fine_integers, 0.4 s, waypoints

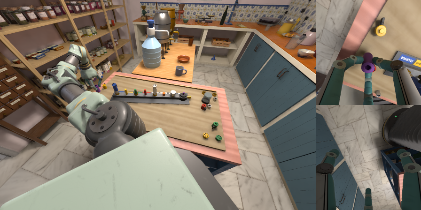R 396 -380 268, 0 0 -100, 0 100 0, 142, tips 0 -82 147, 71 41 147, -71 41 147. L -36 822 92, 0 0 -100, 95 31 0, 25, tips 0 19 146, 19 -11 146, -18 -11 146. Base. Head 61 48. Camera 60 71 571, 32 59 -74, 87 -48 0
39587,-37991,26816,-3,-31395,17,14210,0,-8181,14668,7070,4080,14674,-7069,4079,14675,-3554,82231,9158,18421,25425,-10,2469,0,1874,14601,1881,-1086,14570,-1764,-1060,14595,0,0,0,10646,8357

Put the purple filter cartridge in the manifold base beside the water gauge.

39571,-38025,26801,-4,-31407,-8,14210,0,-8180,14669,7068,4079,14675,-7068,4079,14675,-1408,80875,19183,18434,25400,-14,980,0,1124,14351,1031,-487,14220,-913,-510,14245,-7,3,-1,10644,8356
